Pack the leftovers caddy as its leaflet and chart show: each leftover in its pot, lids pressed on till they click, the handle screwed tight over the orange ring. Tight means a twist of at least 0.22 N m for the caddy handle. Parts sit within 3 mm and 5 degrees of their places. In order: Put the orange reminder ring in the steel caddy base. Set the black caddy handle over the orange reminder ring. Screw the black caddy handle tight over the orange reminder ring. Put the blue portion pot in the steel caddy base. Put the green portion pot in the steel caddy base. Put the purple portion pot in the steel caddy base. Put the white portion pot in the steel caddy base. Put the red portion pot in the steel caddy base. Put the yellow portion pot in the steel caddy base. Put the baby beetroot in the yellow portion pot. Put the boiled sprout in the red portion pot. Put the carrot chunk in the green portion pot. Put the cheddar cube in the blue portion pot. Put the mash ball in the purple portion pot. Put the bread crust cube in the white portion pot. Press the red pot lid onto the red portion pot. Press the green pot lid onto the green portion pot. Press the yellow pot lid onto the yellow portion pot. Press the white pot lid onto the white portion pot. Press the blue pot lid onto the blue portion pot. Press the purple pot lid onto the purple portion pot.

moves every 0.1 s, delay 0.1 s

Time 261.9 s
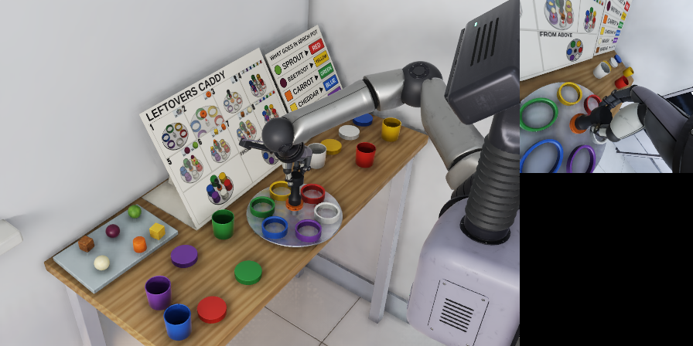C538 R520711515500600499561501579030t510518604i521558605m506562605r492536546e577644503

R502498498500551499500t512532487m497480493
R502498496501529500500t516532488e483495489
Rt521530489i496488496
R501498496500503500500t523529490i496489496m498480493
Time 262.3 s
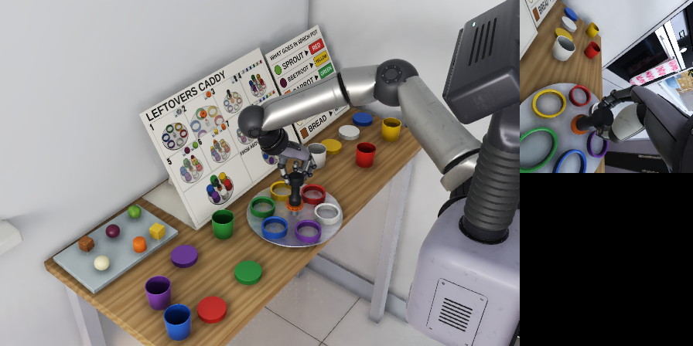C538 R520711515500600500596500527027t501520603i522556605m506563606r492536546e565639496

Rt524528490m499481493
Rt517527491i497490497
Rt499515495i498491497m500481493
R499498498500500500500t490507499i499492498m500485495
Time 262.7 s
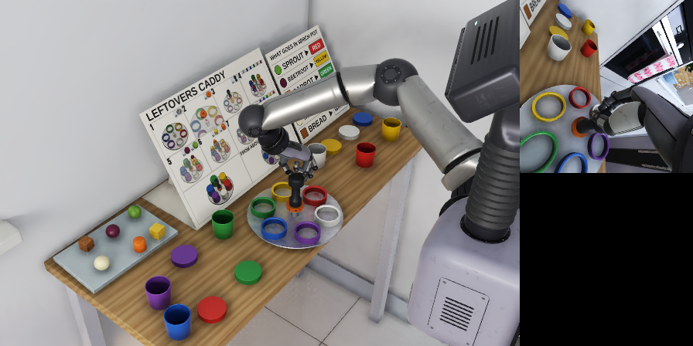C538 R521711516501600500597499525004t526538598i519550603m504558605r492536546e565639495

Ri499492498m500486495
R499499498t492504499m500486495
R499499497500499500500t493505498i499492498m500485495
Rt493506497i499491497
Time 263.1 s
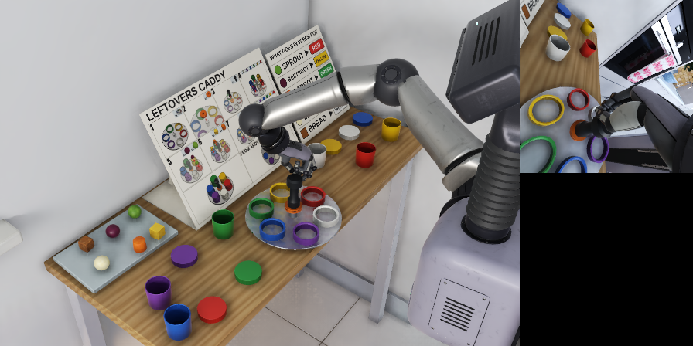C538 R521711516501600500597499524000t523542598i519547603m504554605r492536546e565639495

R497499496500498500500t495503499i500494498m500488495r500500501
R496499495500495501500t493491504i501505501m501499498r500499504
R495499494499490501500t490474506i501518502m501512500r500499506e499492495
R496499495499484501500t489467506i502522501m501517500r500499506e501488494
